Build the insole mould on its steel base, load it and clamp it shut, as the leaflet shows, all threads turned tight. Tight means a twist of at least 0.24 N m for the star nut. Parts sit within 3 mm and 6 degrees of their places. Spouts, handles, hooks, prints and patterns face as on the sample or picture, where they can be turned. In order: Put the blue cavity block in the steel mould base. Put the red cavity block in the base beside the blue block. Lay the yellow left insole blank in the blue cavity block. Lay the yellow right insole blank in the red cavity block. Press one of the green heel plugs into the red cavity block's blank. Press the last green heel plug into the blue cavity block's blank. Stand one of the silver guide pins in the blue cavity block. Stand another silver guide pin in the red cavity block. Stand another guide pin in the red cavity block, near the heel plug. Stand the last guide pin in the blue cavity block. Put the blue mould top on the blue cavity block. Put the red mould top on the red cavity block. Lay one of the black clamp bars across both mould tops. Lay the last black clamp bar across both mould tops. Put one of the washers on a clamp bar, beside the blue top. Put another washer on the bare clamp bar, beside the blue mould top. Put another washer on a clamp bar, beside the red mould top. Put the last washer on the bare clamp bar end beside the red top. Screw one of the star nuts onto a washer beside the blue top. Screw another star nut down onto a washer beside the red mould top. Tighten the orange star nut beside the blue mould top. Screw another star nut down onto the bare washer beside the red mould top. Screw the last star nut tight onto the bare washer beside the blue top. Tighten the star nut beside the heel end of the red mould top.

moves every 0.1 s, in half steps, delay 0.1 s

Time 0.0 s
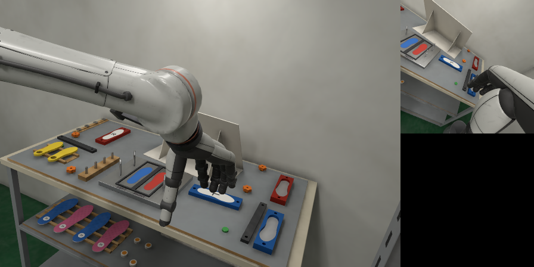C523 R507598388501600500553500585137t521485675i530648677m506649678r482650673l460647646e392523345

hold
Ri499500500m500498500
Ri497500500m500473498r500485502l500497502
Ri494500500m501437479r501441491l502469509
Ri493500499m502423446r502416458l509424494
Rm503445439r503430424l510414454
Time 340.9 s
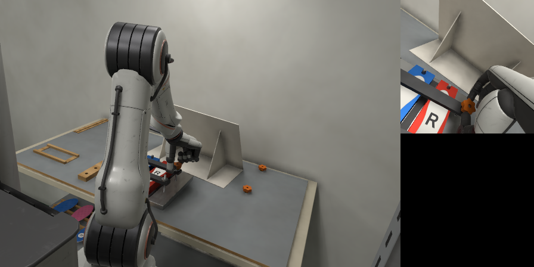C523 R498649507502600504549496587013t523542654i525591655m509561596r486557585l470558577e476525390

R500496500500514500500m500500496r500501496l500501497
R500496500500518500500
R500496498500520500500m500501497r499502498l500501498
R502496499500520498500
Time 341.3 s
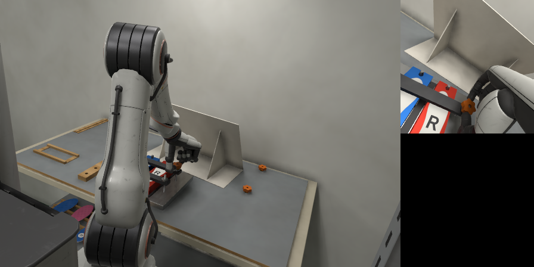C523 R498649507502600503557496582013t521542654i525591655m509562591r486558581l469559574e475525391

R502496499500520498500t506522491m500502498r499502499
R502496499502516500500
R502496499502512500500
R502496499500510500500
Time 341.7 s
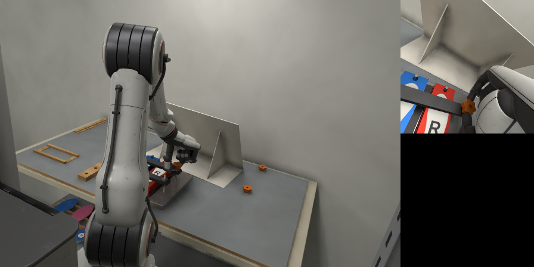C523 R498649507503600504566495575015t520542654i525591655m509564589r485560580l469560573e475526393

R502496499500510500500
R502496499500508500500t508522490r500501499
R500498498500498500500
hold
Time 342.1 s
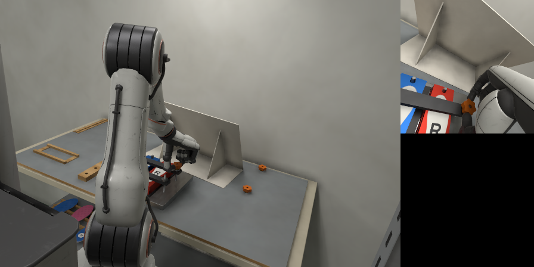C523 R497649507503600503569495573015t520542654i525591655m509564589r485561580l469560572e475526393

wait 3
Rt506516494i502486494
Rt502505499i501496499
Rt500499500i500501500
Rt500499500
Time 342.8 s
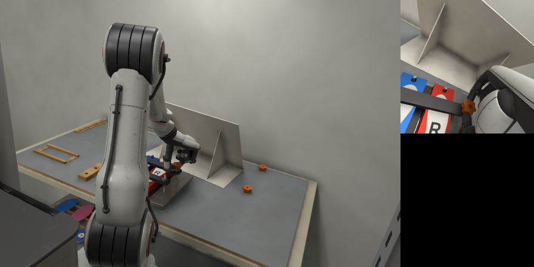C523 R497648507503600503567495574016t520541654i525593656m509564589r486561579l469560572e475526393

Rt500499499i499501499
Rt500498500i499502500
Rt500496500i499504500
hold
Rt501498500m500499503r500499502l500499502
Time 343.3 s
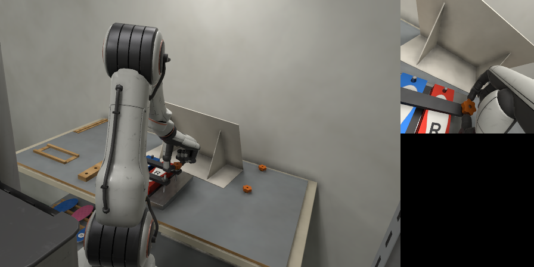C523 R497648507503600503568495574022t520537654i524596656m509564589r486561579l469560572e475526393

Rt502499500m500499508r500499505l501497504
Rt503499500m500499508r500498505l501497508
Rm500500509r500498509l501499504
Ri500501501m500500508r500499506l500500502
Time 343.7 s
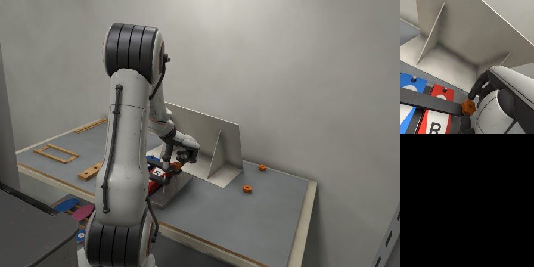C523 R497648507503600503568495574024t522535654i524598656m509562598r486558586l469557579e475526393

Rm500499507r500501505l500500502
R502496499r500500503
R502484499t501500501m500500502r500500503l501500502
R499472498l501500502
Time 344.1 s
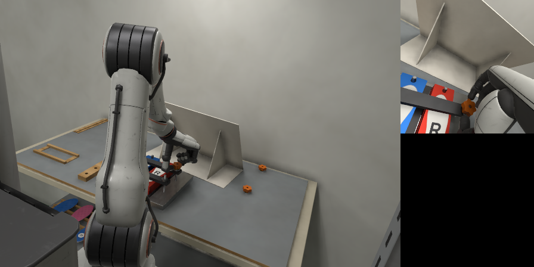C523 R498648507503600503568496574024t523535654i524598657m509561605r486558591l469557581e475526392

R489462502500498500500r500499502l501500502
R477464509500492500500l500500502
R456472520500480500500l500499502
R440486529500470500500
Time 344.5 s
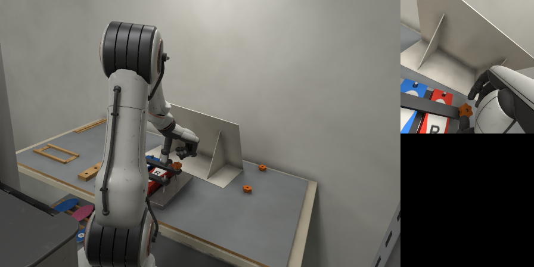C523 R492640510503600504562495578024t523535655i524598657m509562605r486557594l469556583e474525390

R433494531500466500500l501499501
R431498531500464502500
R431498531500464502500
R433498531501464502500
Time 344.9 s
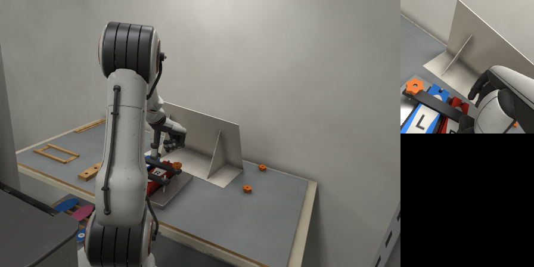C523 R479640516503600503543496590024t524535655i524598657m509562605r486557594l470555584e473526393

R431498531501464502500
R431498531501464502500
R433500530501464502500
R438504529501468502500
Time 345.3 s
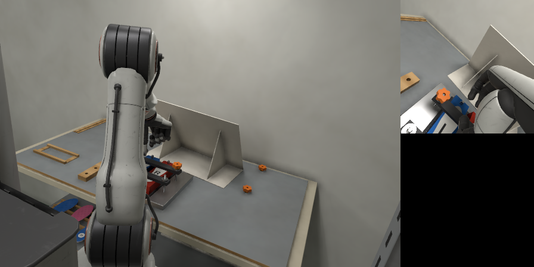C523 R462640524502600503514496599024t524535655i524598657m509562605r486557594l470555584e471527398

R447512525501476502500
R461516518501482502500
R480510506
R496502501
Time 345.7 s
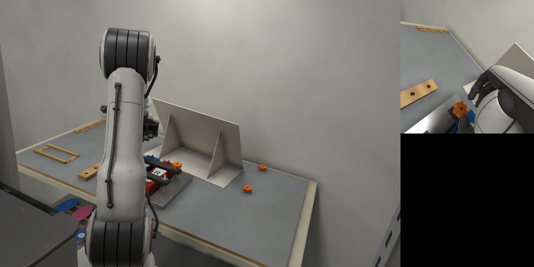C523 R454643529501600503500497600024t524535655i524598657m509562605r486557594l470555584e470529404

hold
hold
hold
Rt500501500i500499500
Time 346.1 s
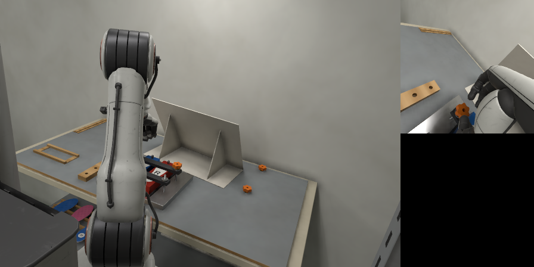C523 R454643529501600504500496600024t524535655i524598657m509562605r486557594l470555584e470530404

R499504496
R499512494500498500500
R499516494
R501514496
R501514496500498500500
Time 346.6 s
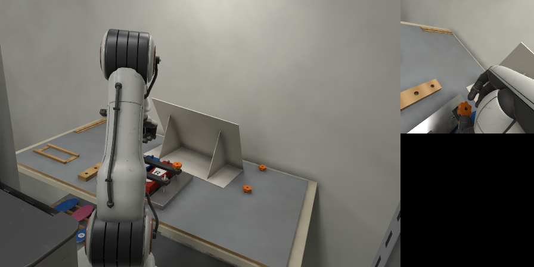C523 R453646528501600504499496600023t524536655i524598657m509562605r486557594l470555584e470530405

R500514498
R502508499
hold
R501498496
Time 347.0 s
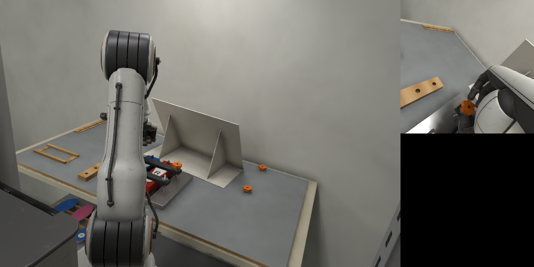C523 R453648528501600504498496600023t524536655i524598657m509562605r486557594l470555584e470530406

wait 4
R502498499
hold
R502496499
hold
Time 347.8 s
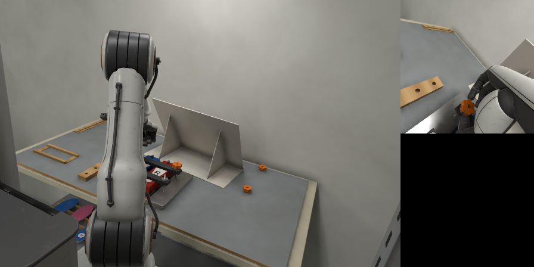C523 R454648528501600504498496600023t524536655i524598657m509562605r486557594l470555584e470530406

hold
hold
R501500496t501506500i501494500
Rt501511500i501489500
R501500496t500505498i500495498m500500499r500500498l500500499
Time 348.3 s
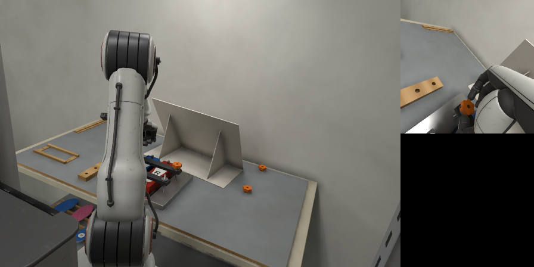C523 R454648528501600504498496600019t524539655i524594657m509562605r486557594l470555584e470530406

Rt501511495i502490495m500500496r500500496l500501497
Rt502519491i504483490m500500495r500500496l501501496
R500498498502502500500t502520491i504481490m500500495r500500496l501501496
R500496498502508500500t502521492i503479491m500500495r500500496l501501497
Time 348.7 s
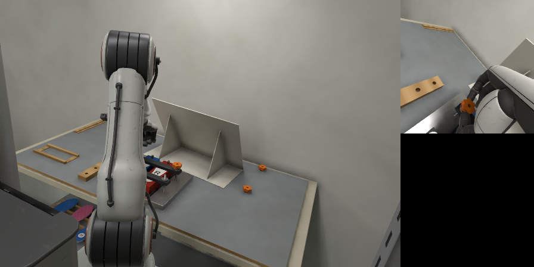C523 R454649528501600504499496600013t524543654i525592655m509562600r486557590l470556580e470530406

R499496498500514500500i503479491m500500496r500500496l501501497
R500496498500522500500m500500496r500501496l500501497
R500498498500528500500t504520491i504479490m500500496r500501496l500501497
R500498498500532498500
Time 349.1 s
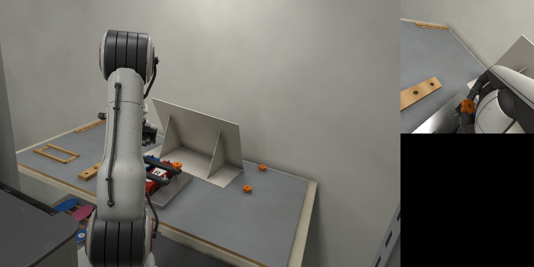C523 R453649528501600504514496599013t521543654i525592656m509562595r486558585l470558576e468530406

R502498499500536498500m500500496r499501496l500501497
R503498497500538500500
R503498497500536500500m500501497r500501497l500501497
R501496496500528498500m500502498r500502498
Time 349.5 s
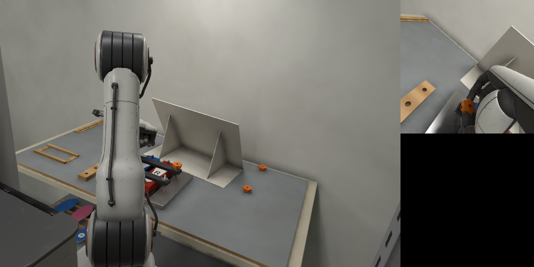C523 R453649528502600504539496592014t521542654i525591656m509562591r486558581l469559573e465531407

R503496497500520498500
R502496499500514500500
R503496497500514500500t507521491r499502499
R503496497500514500500
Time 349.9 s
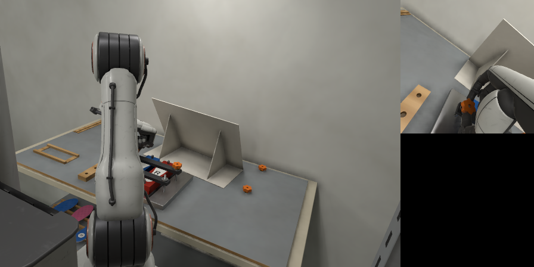C523 R453649528502600504548496587015t521542654i525591656m509564589r486560580l469559572e463532409

R500498498500496500500
hold
hold
hold
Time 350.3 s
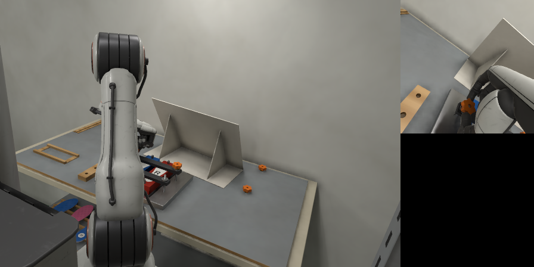C523 R453649528502600504547496588016t522541654i525591656m509564589r485561579l469559572e464532409

hold
Rt504514495i502487495
Rt501503499i500497499
Rt500499500i500501500
Rt500499500
Rt500499500i500501500
Rt500498500i500502500
Rt500496500i499503499
Ri499503499
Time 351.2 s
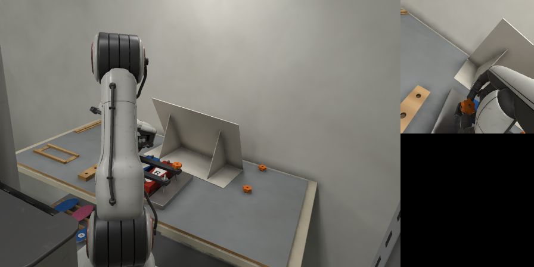C523 R453649528502600504548496588021t521538654i525595656m509564589r485561579l469559572e464532409

Rt501499500i500502500m500499504r500499502l500499502
Ri500501501m500498509r501495505l501496504
Rt502500500i500501501m500497511r501499507l500498506
Rm500499510r501499505l500499504
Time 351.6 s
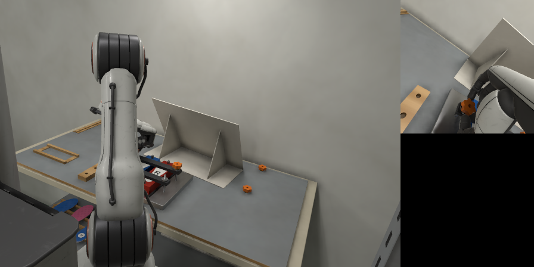C523 R453649528503600504548496588022t522536654i524597656m509562598r486558584l469556576e463532409

Rm500500507r500502507l501499508
Rr499501505
Rr499500504l501499505
Rm500500501r499499502
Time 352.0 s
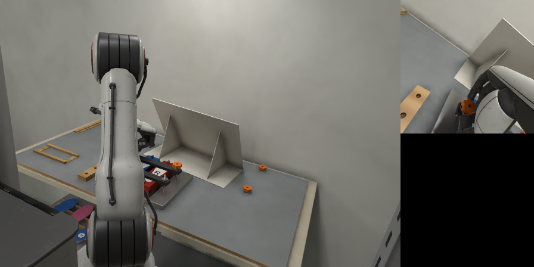C523 R453649528503600504548496588023t523536654i524597656m509562605r486559591l470555584e463532409

hold
R500498498500496500500r500499502
R502496499500484500500
R502494499500472500500
R502494499500466502500r500499501
